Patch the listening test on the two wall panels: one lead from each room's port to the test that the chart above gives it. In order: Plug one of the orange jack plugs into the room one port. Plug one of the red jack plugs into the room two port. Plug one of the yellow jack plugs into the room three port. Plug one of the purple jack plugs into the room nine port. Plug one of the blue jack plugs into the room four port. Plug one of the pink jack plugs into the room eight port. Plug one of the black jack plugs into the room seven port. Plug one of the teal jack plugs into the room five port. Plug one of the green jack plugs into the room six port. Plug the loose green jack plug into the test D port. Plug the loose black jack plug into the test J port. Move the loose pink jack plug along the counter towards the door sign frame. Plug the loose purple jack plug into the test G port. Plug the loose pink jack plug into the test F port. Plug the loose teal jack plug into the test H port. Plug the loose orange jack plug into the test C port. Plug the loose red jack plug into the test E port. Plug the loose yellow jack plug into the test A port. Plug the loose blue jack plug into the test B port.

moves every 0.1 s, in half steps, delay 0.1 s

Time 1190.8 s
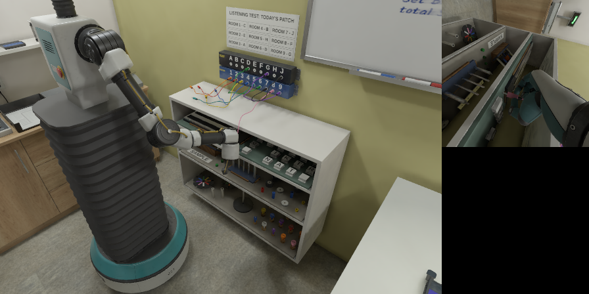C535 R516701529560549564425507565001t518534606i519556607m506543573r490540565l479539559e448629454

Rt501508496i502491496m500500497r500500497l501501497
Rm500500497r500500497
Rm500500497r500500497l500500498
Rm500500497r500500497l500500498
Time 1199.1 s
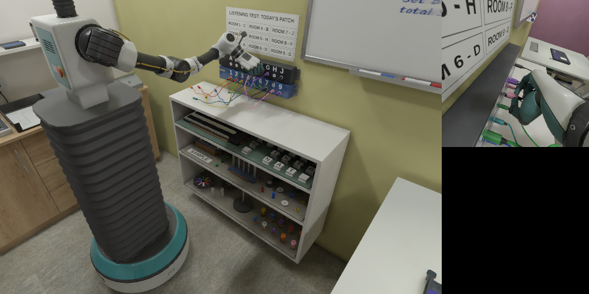C535 R543628581534591522572490432000t517535606i519556608m506545563r490543556l478542551e450600534

R505494511502500498500
R505494511
R504494513
R504494513
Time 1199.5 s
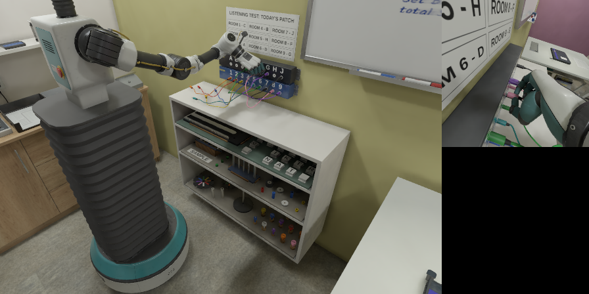C535 R544628582534591522572490431000t517536606i519556608m506545563r490543556l478542551e451597535

R506494515
R508494517
R508494517
hold
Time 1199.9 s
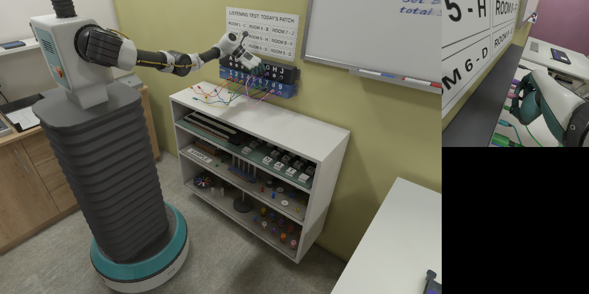C535 R545629583534591522572490431000t516536606i519556608m506545563r490543556l478542551e452594536

R502492514t505523485i506477483
hold
hold
R497494508
R492494501t504518489i504482488
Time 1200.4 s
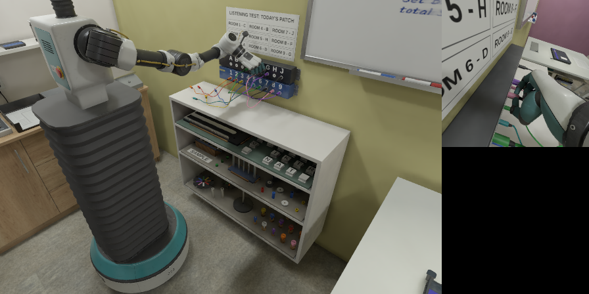C535 R545629583535591522572490431000t516536606i518556608m506545563r490543556l478542551e452594536

R492494501t501506496i501493496
Rt499499500i500501500
Rt500496500i500503500
Rt500494500i500504500
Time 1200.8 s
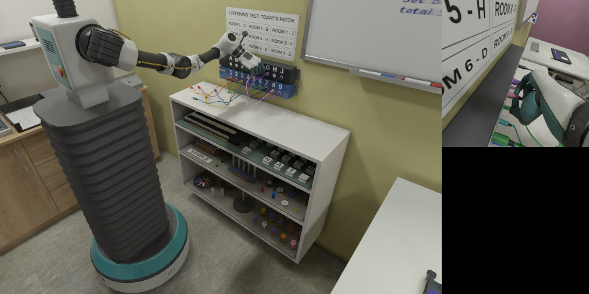C535 R545628584535591523572490431001t516535606i518558609m506545563r490543556l478542551e451596536

Rt501495500i500505498m500499505r500500503l501498502
Rt501499500i499504498m500498507r500499504l500499503
Rm500499507r500498507l500498506
R496492497i500499500m500500506r500499504
